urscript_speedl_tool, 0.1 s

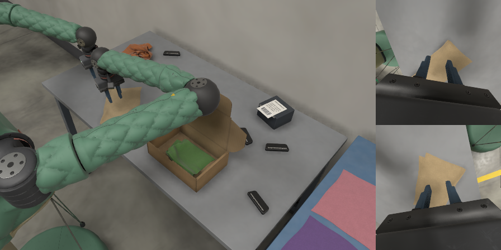R -316 922 1067, 8 100 3, -83 8 -54, 37. L -416 923 1229, 8 100 4, 84 -9 54, 39. Base. Camera 1052, 0 72 70, 100 -1 0

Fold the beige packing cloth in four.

speedl(in_tool([0.007, -0.101, -0.004, -0.26, -0.10, -0.59]), a=5) # right
rq_move(163) # right
speedl(in_tool([-0.042, -0.017, -0.007, 0.17, 0.06, -0.59]), a=5) # left
rq_move(163) # left
set_base([0.000, 0.000, 0.00])
